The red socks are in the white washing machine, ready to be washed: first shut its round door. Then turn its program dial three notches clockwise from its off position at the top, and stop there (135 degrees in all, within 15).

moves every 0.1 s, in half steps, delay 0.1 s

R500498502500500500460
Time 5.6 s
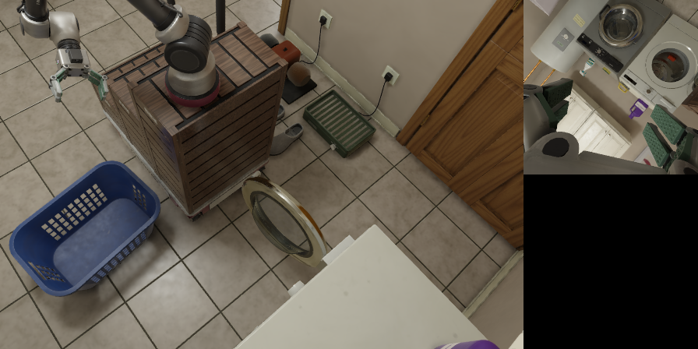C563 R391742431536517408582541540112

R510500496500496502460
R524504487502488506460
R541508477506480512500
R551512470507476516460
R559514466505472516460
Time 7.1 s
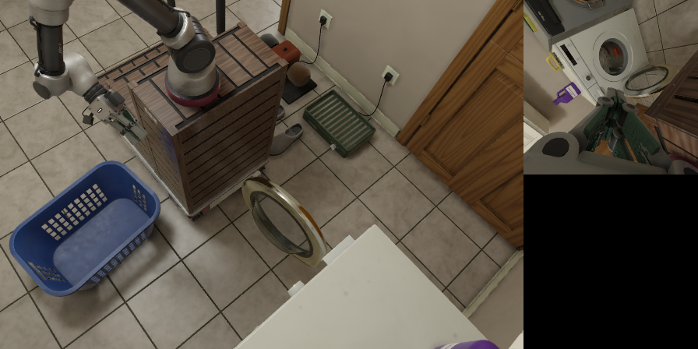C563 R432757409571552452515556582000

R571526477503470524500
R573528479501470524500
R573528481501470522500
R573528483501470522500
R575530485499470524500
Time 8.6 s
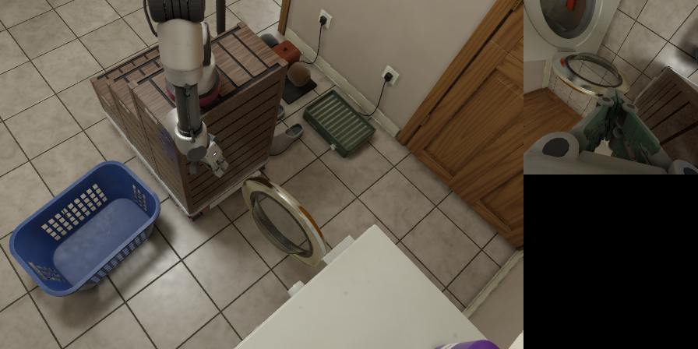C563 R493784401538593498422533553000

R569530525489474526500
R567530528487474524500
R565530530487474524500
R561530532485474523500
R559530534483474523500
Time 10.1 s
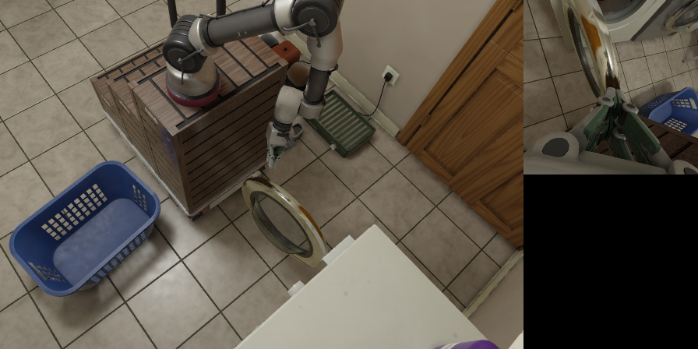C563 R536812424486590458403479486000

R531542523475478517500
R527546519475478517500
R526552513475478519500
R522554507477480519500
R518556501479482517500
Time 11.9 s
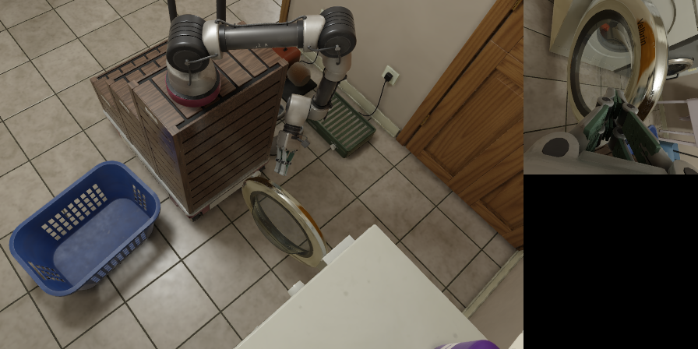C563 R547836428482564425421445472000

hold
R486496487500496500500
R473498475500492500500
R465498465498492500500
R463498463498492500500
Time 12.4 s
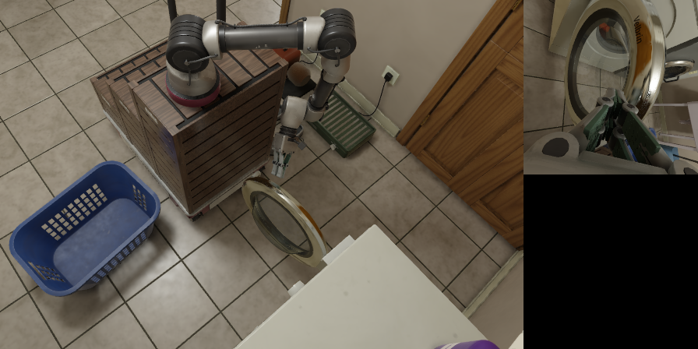C563 R543836424485564425422445470000

R458498458
R448498456498496500500
R434500446498496500500
R428500435498496500500
R427500425496494500500
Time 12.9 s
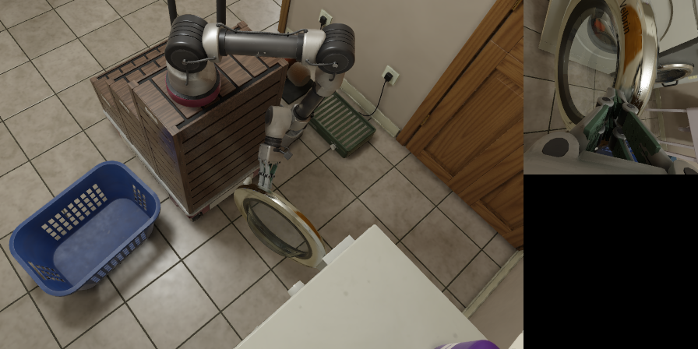C563 R529836411488563423424445467000

R429500421494492500500
R433500415494490500500
R439500412494490500500
R445500408494488500500
R453500404494488500500
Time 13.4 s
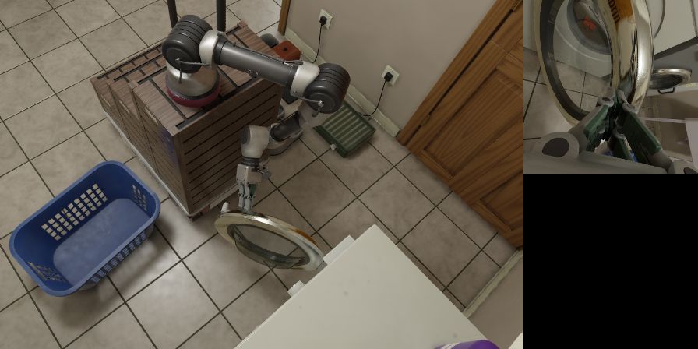C563 R512837389494560421427443463000

R460498400494486500500
R468498399494484500500
R474498395494482500500
R480496393494480498500
R488496391496476498500
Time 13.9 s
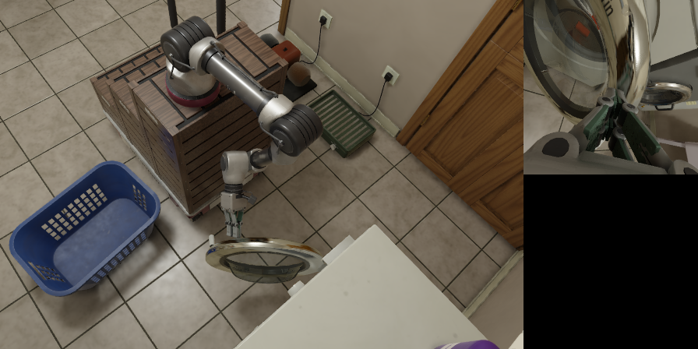C563 R503838362506558418432442455000

R494496394496474500500
R502496392496472500500
R508494392496472500500
R514494394498470498500
R520494401498470498500
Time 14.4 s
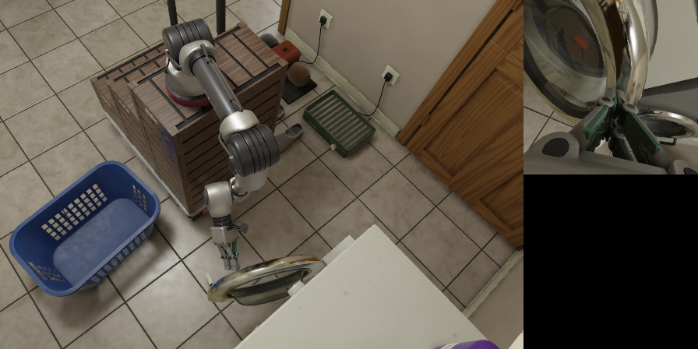C563 R503838334525555421445441441000

R523492411498470500500
R525492421498472500500
R524494433498476500500
R524496443498480500500
R524496451498482498500
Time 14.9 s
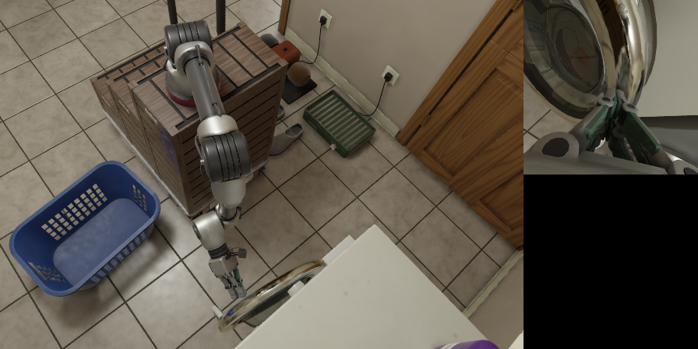C563 R509838312544554428460441430000

R522494457498484498500
R519494463498486500500
R519494469498488500500
R519494473498492500500
R521494473
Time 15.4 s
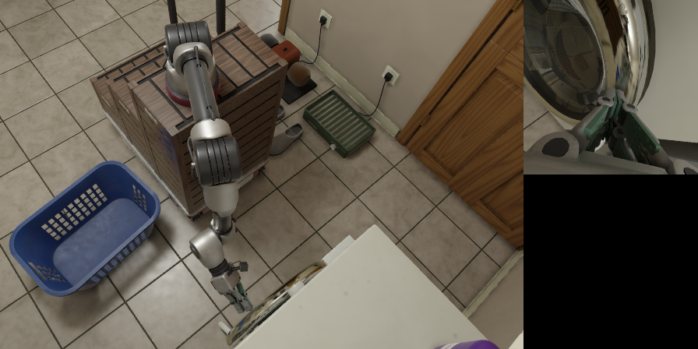C563 R514838302553553434469440426000

R525494469498498500500
R529494465
R527494467
hold
hold
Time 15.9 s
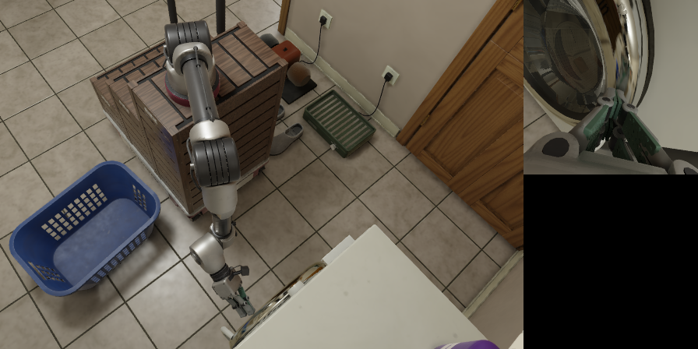C563 R515838299555553435470440426000

R506484504498502498540
R495470530494502496540
R494446556488502492540
R502424566483502485540
R518410561479502481540
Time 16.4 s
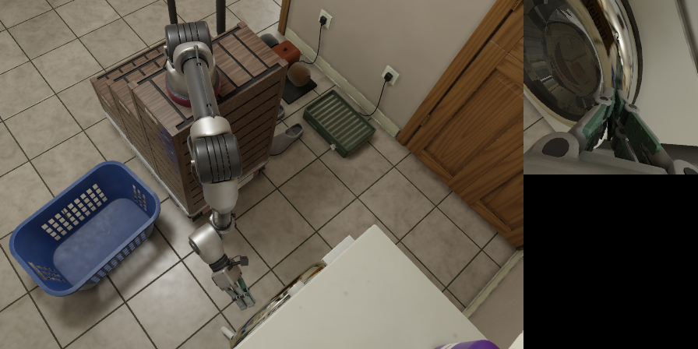C563 R515830307557546432467437430012

R532404551475500479540
R546402544473500477540
R553404536473500477500
R563408526473500477500
R572414515475498479500
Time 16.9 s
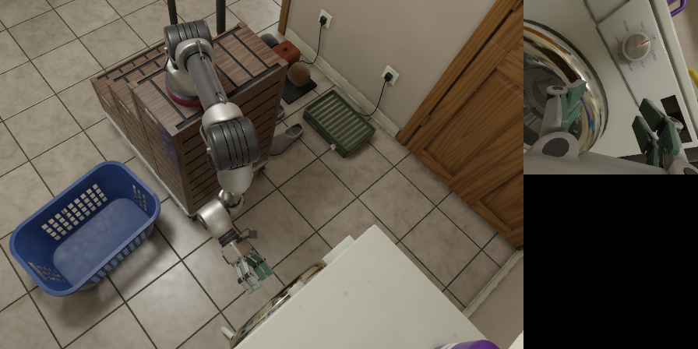C563 R525807318563519424454430444084

R572432497479498481500
R567450480483500485500
R555470474488500492500
R543482474494500496500
R529490477
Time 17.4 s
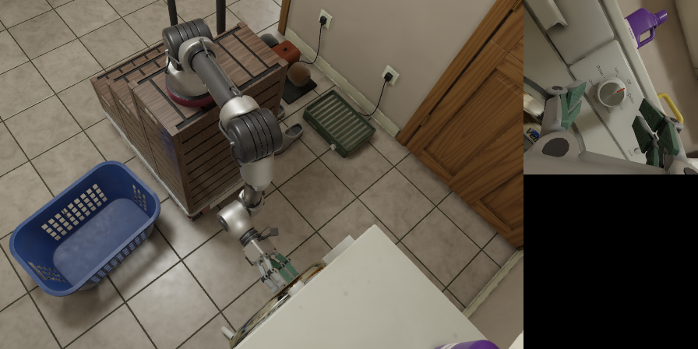C563 R542794314564500424446429454084

R521492481
R512496490
R504496498
hold
hold
hold
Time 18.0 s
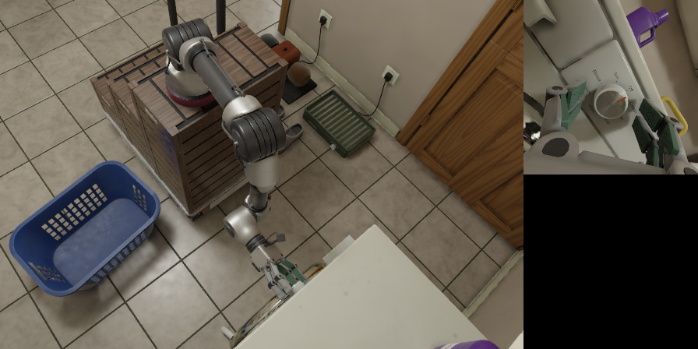C563 R546793311564500423446429455084

hold
R500496504
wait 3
R506494502500500500460
R508494502500500500460
R506494502500500500460
hold
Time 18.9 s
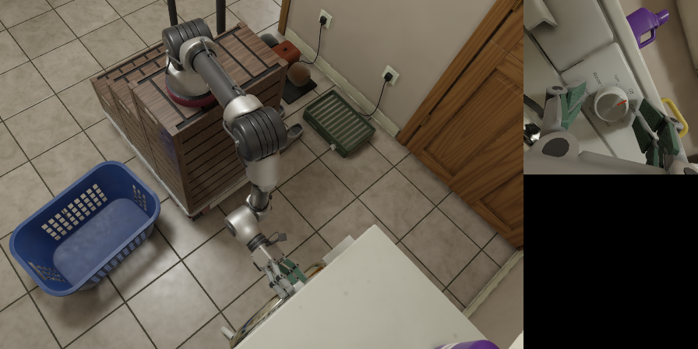C563 R547793311564500423446429455083

R500496502500500500460
R500496502500500500460
R500496502500500500490
R500496502500500500490
R500496502500500500490
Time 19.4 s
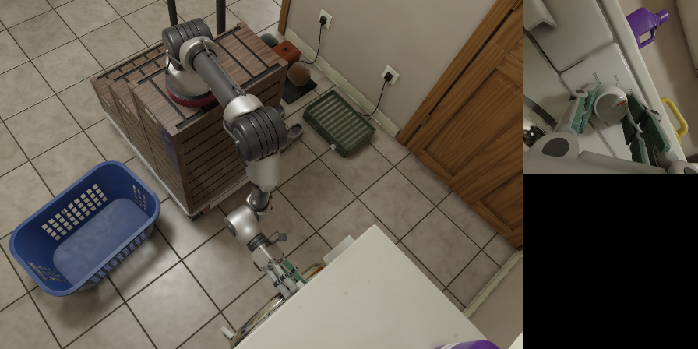C563 R547793311564500423446429455049

hold
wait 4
R502496502513500484500
R502496502529500465500
R502496502548500442500
R502496500563498426500
